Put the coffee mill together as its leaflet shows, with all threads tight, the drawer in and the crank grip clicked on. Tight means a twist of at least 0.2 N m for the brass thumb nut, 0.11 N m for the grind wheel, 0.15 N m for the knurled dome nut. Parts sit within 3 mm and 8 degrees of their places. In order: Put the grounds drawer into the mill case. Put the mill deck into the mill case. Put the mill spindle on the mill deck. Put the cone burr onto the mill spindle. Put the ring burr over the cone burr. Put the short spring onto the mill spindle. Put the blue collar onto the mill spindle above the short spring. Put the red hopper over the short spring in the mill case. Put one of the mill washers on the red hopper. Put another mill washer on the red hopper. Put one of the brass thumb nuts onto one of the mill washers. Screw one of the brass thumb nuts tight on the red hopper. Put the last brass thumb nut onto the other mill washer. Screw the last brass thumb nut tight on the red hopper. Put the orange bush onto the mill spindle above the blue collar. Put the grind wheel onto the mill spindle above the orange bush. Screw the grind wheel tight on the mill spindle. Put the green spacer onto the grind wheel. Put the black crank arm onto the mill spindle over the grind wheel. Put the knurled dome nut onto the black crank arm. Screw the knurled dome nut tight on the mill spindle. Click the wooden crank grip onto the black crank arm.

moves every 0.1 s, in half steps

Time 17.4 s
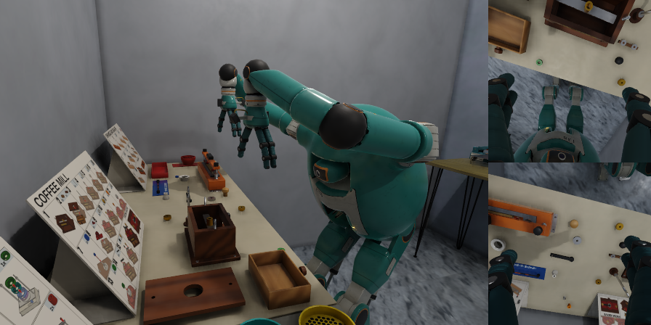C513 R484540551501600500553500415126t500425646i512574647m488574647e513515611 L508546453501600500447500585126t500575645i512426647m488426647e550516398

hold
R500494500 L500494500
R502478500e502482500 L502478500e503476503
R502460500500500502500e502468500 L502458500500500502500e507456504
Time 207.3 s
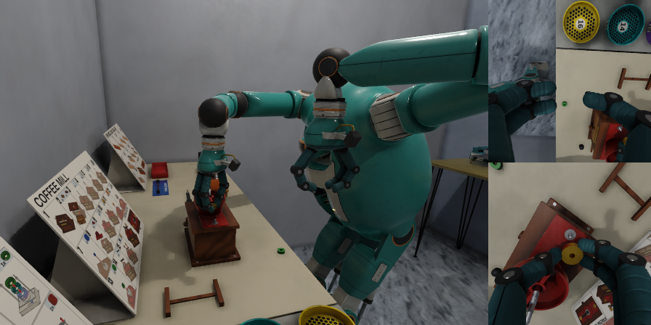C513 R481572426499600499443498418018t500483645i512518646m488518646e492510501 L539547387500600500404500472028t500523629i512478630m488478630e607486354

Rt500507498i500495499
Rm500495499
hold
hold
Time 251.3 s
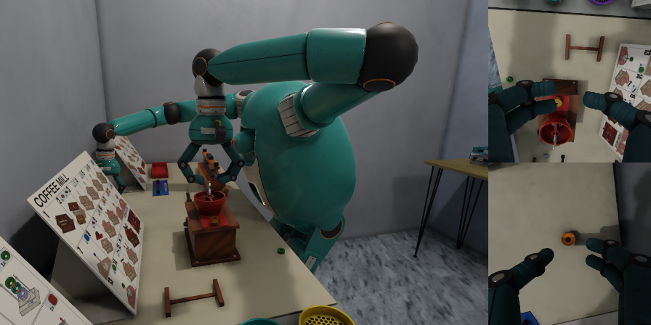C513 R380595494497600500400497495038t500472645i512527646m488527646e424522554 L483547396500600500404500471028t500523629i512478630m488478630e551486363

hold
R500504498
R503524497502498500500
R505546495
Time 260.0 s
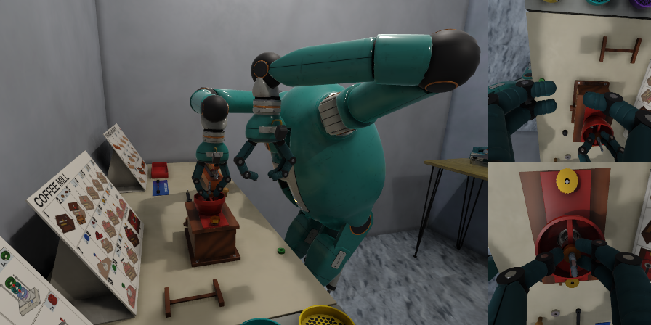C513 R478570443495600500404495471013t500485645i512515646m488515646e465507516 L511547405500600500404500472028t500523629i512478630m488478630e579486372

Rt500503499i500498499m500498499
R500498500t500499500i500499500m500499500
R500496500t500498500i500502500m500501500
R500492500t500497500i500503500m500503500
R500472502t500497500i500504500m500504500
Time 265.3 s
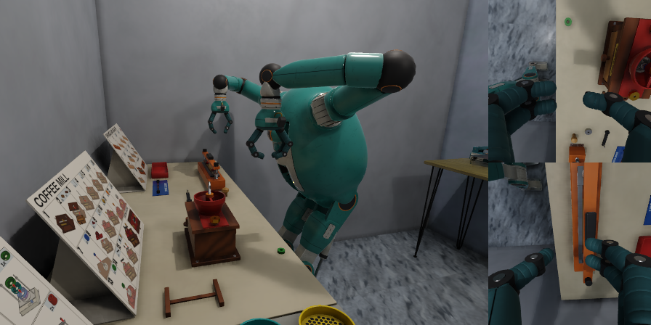C513 R471547609500600500404500471038t500472645i512527646m488527646e496491680 L518547458500600500404500472028t500523629i512478630m488478630e586486426

hold
hold
hold
hold
L484514523500488500500t500506500i500494500m500494500
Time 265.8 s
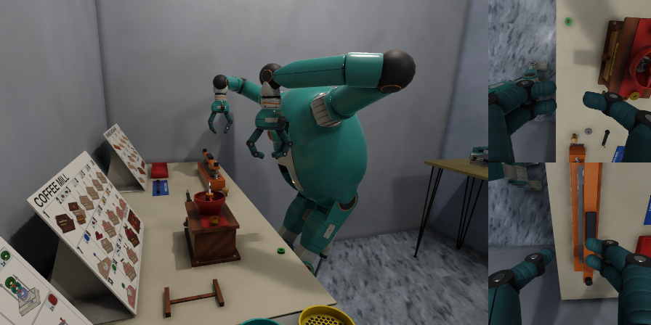C513 R471547609500600500404500471038t500472645i512527646m488527646e496491680 L518547459500600500404500472028t500523629i512478630m488478630e586486426

L467528550500476500500t500507500i500493500m500493500
L451542573500466498500m500494500
L440552586500458498500
L437556592502454499500
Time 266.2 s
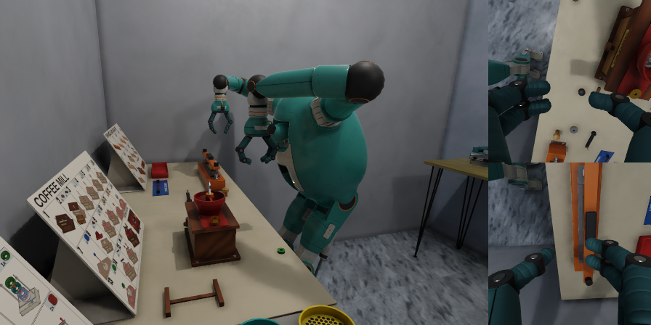C513 R471547609500600500404500471038t500472645i512527646m488527646e496491680 L509556473501600500414501450041t500530629i512471630m488472631e564495423

L436554595502452499500e363550522
L438554596502452500500e372546537
L435556597502452500500e377548548
L438556596502452499500
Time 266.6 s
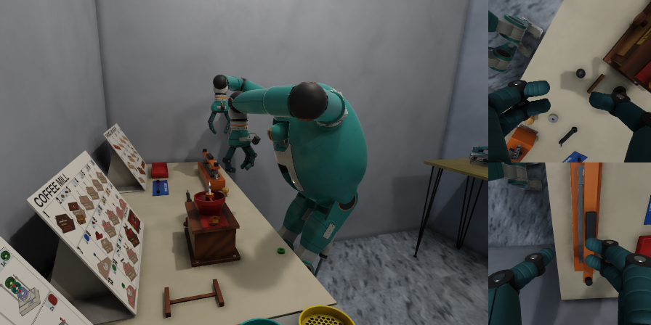C513 R471547609500600500404500471038t500472645i512527646m488527646e496491680 L495568494502600501437503423042t500530629i512471630m488471631e535506430

L436556595502452500500
L436554595504452501500
L438556596504452501500
L438556594504452501500
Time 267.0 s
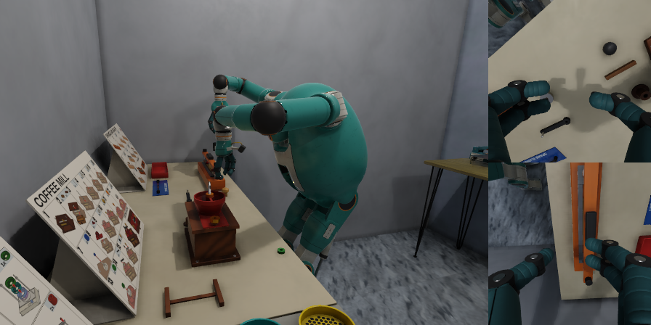C513 R471547609500600500404500471038t500472645i512527646m488527646e496491680 L481580515503600504469504405042t500530629i512471630m488471631e514517446

L439556590504454501500
L445562581501460502500
L458564562501468502500e468536564
L475558533501482502500
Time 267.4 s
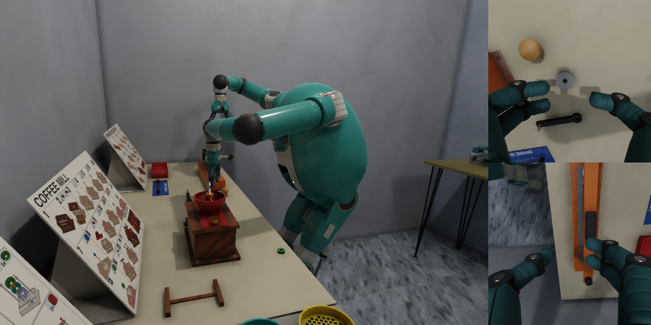C513 R471547609500600500404500471038t500472645i512527646m488527646e496491680 L470594533501600505498505400042t500530629i512471630m488471631e503527463

L490548508501494502500
L498530500502498500500
hold
hold
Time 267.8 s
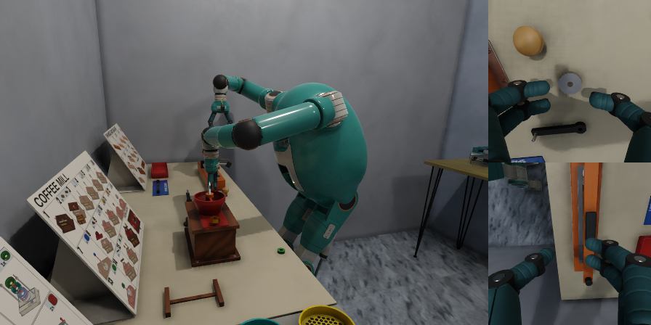C513 R471547609500600500404500471038t500472645i512527646m488527646e496491680 L468600534501600506501506400042t500530629i512471630m488471631e503530465

hold
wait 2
L502500499
hold
hold
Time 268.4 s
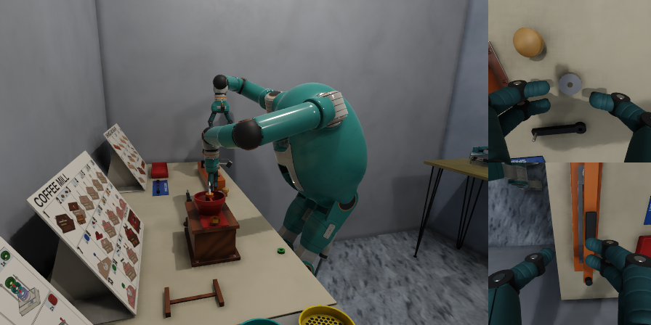C513 R471547609500600500404500471038t500472645i512527646m488527646e496491680 L469600534501600506501506400042t500530629i512471630m488471631e503530465

hold
L496524501
L493548502
L497552503500502500500
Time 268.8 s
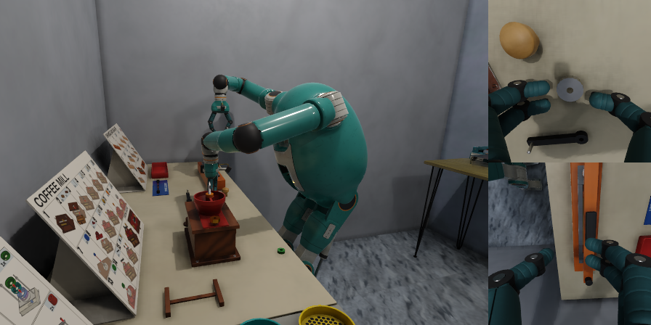C513 R471547609500600500404500471038t500472645i512527646m488527646e496491680 L468607534501600506501506400042t500530629i512471630m488471631e503533466

L498540501
L500524500
hold
Lt500500501
hold
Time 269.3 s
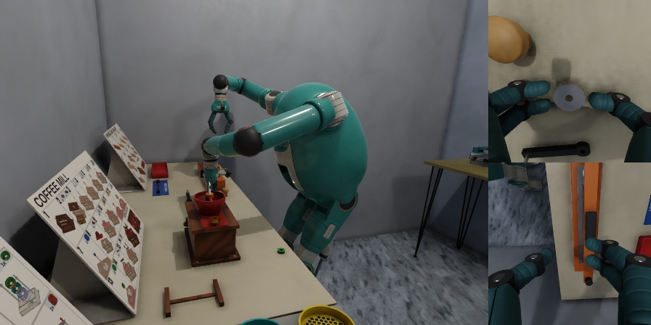C513 R471547609500600500404500471038t500472645i512527646m488527646e496491680 L468610534501600506500505400042t500530628i512471630m488471631e504536467

Lt500494501i500504500m500504500
Lt500495501i500505500m500505500
Li500505500m500505500
Lt500498501i500505500m500505500
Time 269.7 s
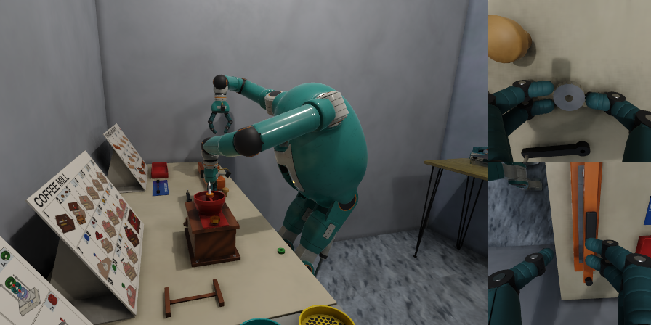C513 R471547609500600500404500471038t500472645i512527646m488527646e496491680 L468610534501600505500505400033t500526629i512476630m488476630e504536467

Li500505500m500505500
Lt500498501i500505500m500505500
Lt500497501i500505500m500505500
Lt500501501i500501500m500501500
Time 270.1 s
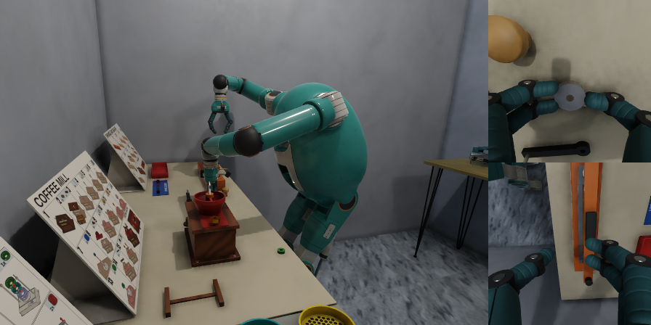C513 R471547609500600500404500471038t500472645i512527646m488527646e496491680 L468610534500600505500505400028t500525629i512480631m488480631e504536467

Lt500499500i500501499m500501499
Lt500496498i500503498m500503498
L500500500t500494498i500504498m500504498
L501474496500498500500
L501446486500496500500t500494498i500506498m500506498
L501432453500488500500
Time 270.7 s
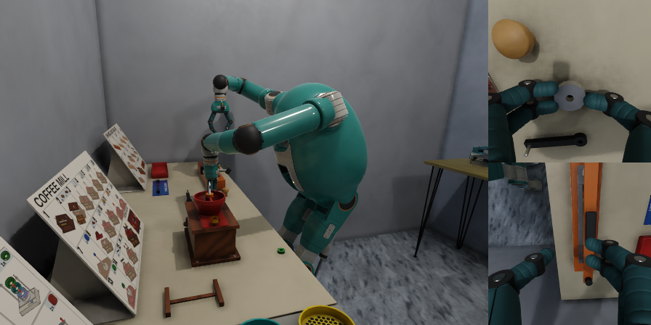C513 R471547609500600500404500471038t500472645i512527646m488527646e496491680 L468605533500600505502505400026t500524628i512480630m488481630e504533465

L505432419500480500500t500494498
L506434401500474500500
L507438397500472498500
L508440393500472498500e555452427
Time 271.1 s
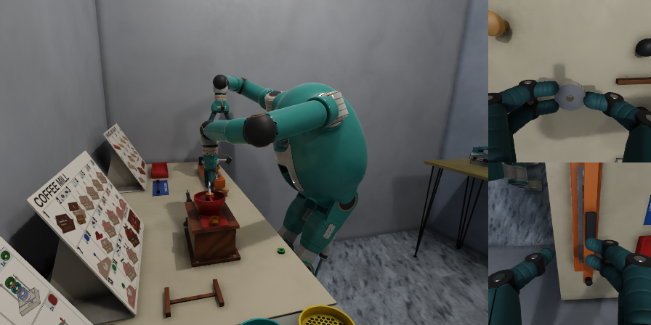C513 R471547609500600500404500471038t500472645i512527646m488527646e496491680 L469591513499600506520506402026t500524629i512481630m488481631e513524449

L507440395500474500500e560450432
L505438394500472500500e562454441
L508440393500472498500e562456447
L508440393500472498500
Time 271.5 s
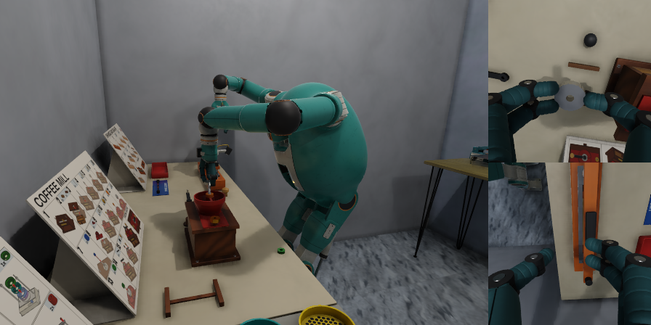C513 R471547609500600500404500471038t500472645i512527646m488527646e496491680 L470577490498600506540506408026t500524629i512481630m488481631e526514435

L505440394500472500500
L505438394498474500500
L507440395499474498500
L507440395500472500500
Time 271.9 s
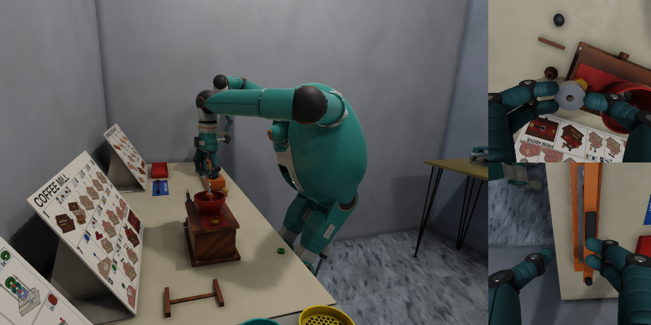C513 R471547609500600500404500471038t500472645i512527646m488527646e496491680 L471566469497600505555506417026t500524629i512481630m488481631e539506428

L505442394500472500500
L507450397498474500500
L506464407498476500500
L504498441500484500500
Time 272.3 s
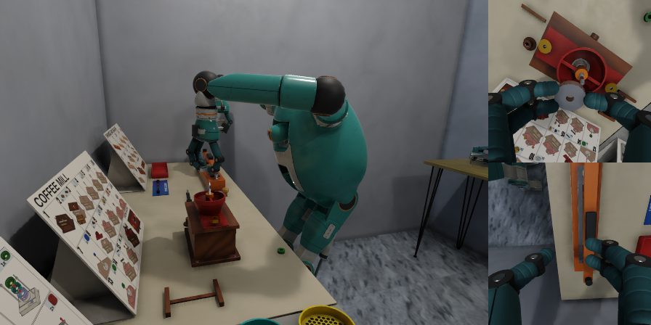C513 R471547609500600500404500471038t500472645i512527646m488527646e496491680 L473553444496600505573506431026t500524629i512481630m488481631e548501425

L500526475
L499526494498498500500
hold
hold
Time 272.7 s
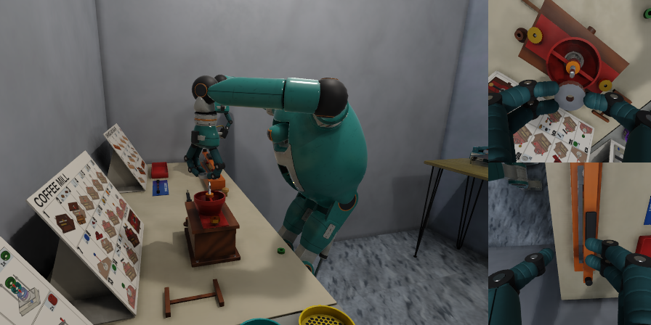C513 R471547609500600500404500471038t500472645i512527646m488527646e496491680 L473557441496600504575506434026t500524629i512481630m488481631e549502425

hold
L510512511498500501500
L518526521496500501500
L515528516
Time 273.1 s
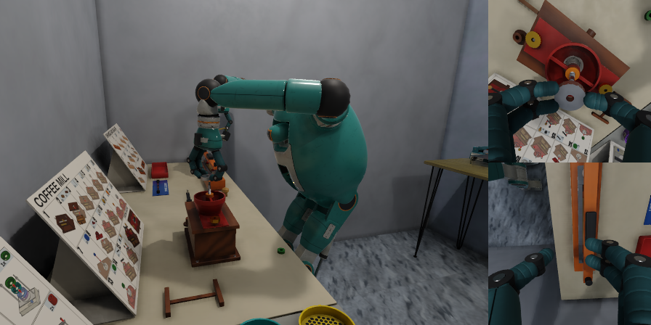C513 R471547609500600500404500471038t500472645i512527646m488527646e496491680 L474559443496600503575505434026t500524629i512481630m488481631e551502424

L505524505
L500524500
L500526500
L500524502
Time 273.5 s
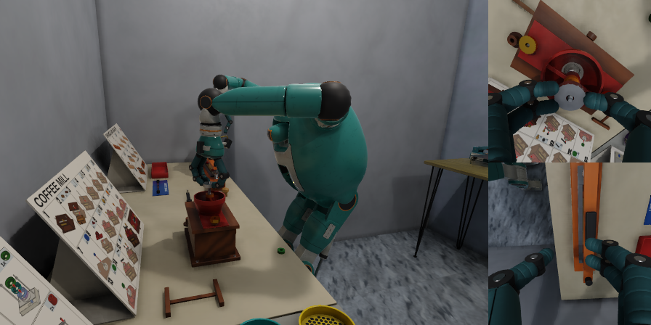C513 R471547609500600500404500471038t500472645i512527646m488527646e496491680 L476566444496600502575505434026t500524629i512481630m488481631e551504424

L500522500
L500518500e502496500
L500514500e502494500
L500506500e500500500
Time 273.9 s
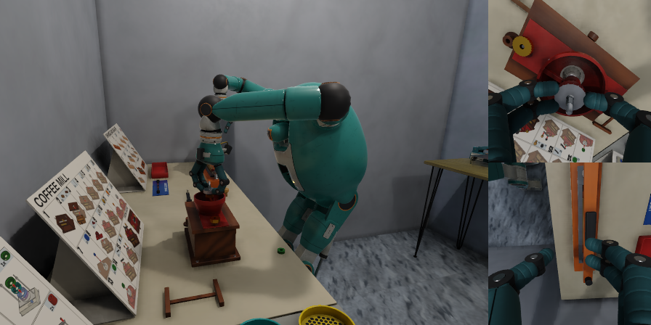C513 R471547609500600500404500471038t500472645i512527646m488527646e496490680 L476570444496600502575505434026t500524629i512481630m488481631e551504424

hold
hold
hold
L500506500t500491497i500507498m500508497
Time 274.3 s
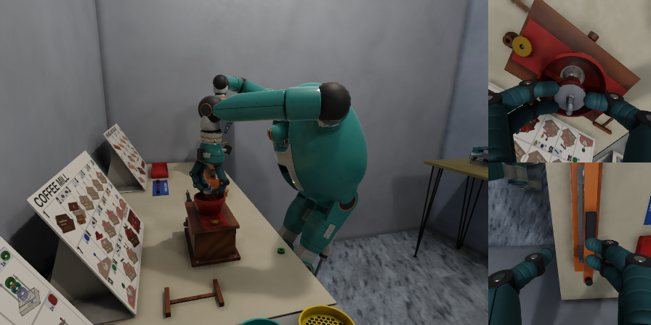C513 R471547609500600500404500471038t500472645i512527646m488527646e496491680 L476570444496600502575505434026t500524629i512481630m488481630e551505424

L500508500500508500500t500485493i500512495m500513494
L500508500500544500500t500480489i500517492m500517491
L500508500500584500500
L500508500500604498500t500479489m500518491
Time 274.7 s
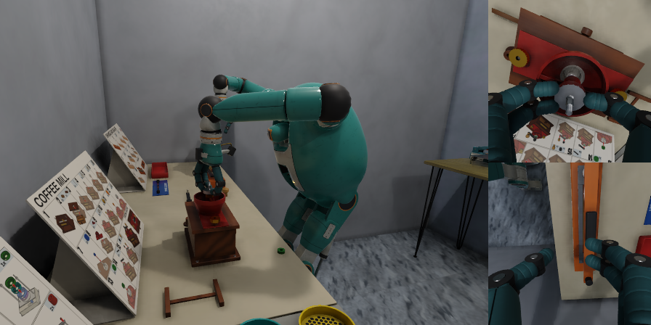C513 R471547609500600500404500471038t500472645i512527646m488527646e496491680 L476570444496600504550505414025t500524629i512481630m488481630e551505424

L500508500499608498500
L500508502498608500500
L500508502500610500500
L500508500500608498500
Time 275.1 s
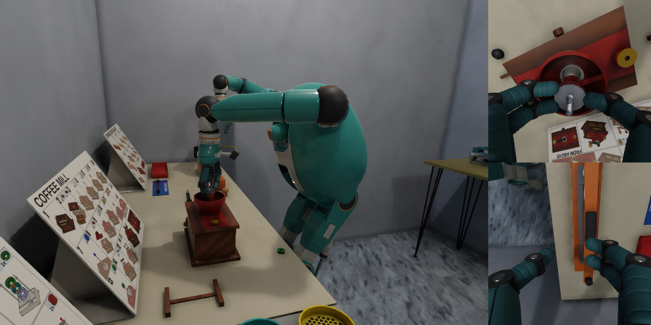C513 R471547609500600500404500471038t500472645i512527646m488527646e496491680 L476570444499600505473505404025t500523629i512481630m488481630e549507424

L500508500499608498500e489504503
L500508500499608498500e489502503
L500508500499610498500e489502503
L500508500500608500500
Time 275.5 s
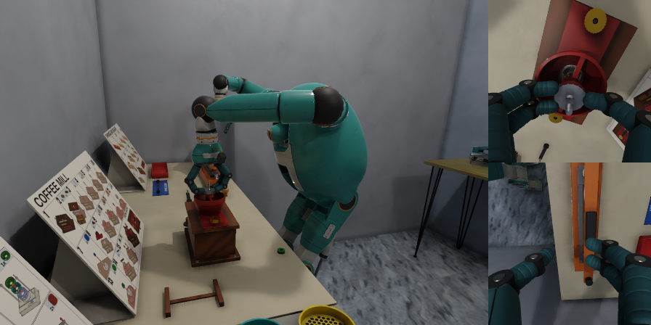C513 R471547609500600500404500471038t500472645i512527646m488527646e496491680 L476570444504600504412505453025t500523629i512481630m488481631e547507425

L500508500500608500500
L500510500498610500500
L500510500498608500500
L500508500499608498500
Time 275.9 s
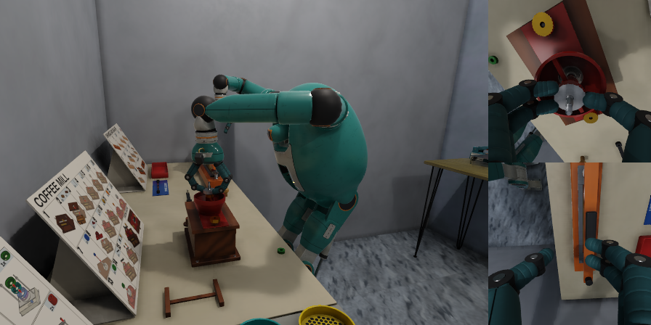C513 R471547609500600500404500471038t500472645i512527646m488527646e496491680 L476570444505600500405504531025t500523629i512480630m488481631e546508425

L500508500500608498500
L500510500500608498500
L500510500500610500500e504496499
L500510500500608500500
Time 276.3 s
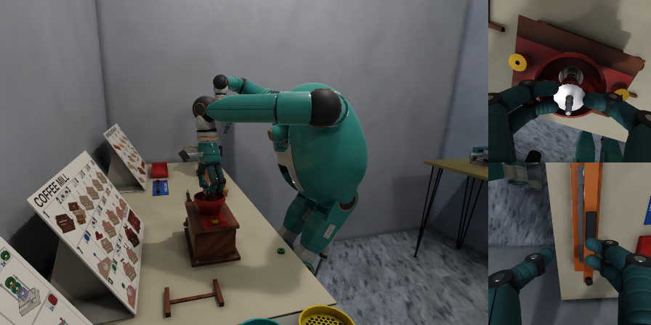C513 R471547609500600500404500471038t500472645i512527646m488527646e496491680 L476570444503600496457505590025t500523629i512480631m488481631e546508425

L500508500500608498500
L500508500499608498500
L500510500498608500500
L500510500500608500500
